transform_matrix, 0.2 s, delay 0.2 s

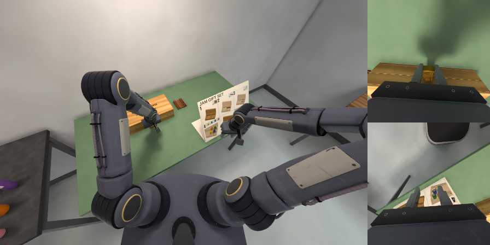R 372 -241 192, 12 0 -99, -1 100 0, 45. L 512 213 74, 23 13 -96, -48 88 0, 28. Base. Head 0 55. Camera 45 0 788, 57 0 -82, 0 -100 0
right matrix: -0.992 -0.005 0.123 0.372 -0.005 1.000 0.002 -0.241 -0.123 0.001 -0.992 0.192; gripper: 0.045
left matrix: -0.846 -0.479 0.234 0.512 -0.461 0.878 0.130 0.213 -0.267 0.002 -0.964 0.074; gripper: 0.028
base: 0.000 0.000 0.000
head: -0.002 0.961

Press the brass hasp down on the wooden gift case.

left matrix: -0.849 -0.478 0.224 0.513 -0.461 0.878 0.130 0.214 -0.259 0.007 -0.966 0.052; gripper: 0.026
